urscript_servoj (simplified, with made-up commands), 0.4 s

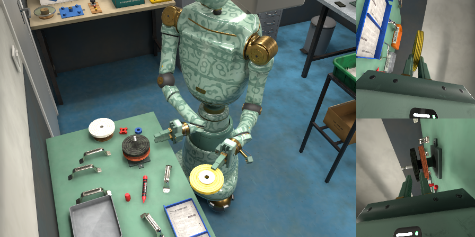R joints 36 -7 -83 64 77 127 -31, 482 -6 82, 89 -45 1, 1 0 -100, 21. L joints 5 1 18 112 45 -31 65, 552 347 203, 100 4 0, 0 0 100, 13. Torso joints 373. Base. Camera 1256 728 1220, -57 -45 -69, -62 79 0
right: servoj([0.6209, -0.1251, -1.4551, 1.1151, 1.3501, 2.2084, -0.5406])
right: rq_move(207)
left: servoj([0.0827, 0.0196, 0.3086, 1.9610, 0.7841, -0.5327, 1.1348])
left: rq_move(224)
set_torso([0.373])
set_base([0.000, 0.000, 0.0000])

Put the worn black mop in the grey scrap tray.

right: servoj([0.6263, -0.1200, -1.4518, 1.1179, 1.3664, 2.1978, -0.5323])
left: servoj([0.0817, 0.0214, 0.3068, 1.9600, 0.7857, -0.5260, 1.1314])
left: rq_move(254)
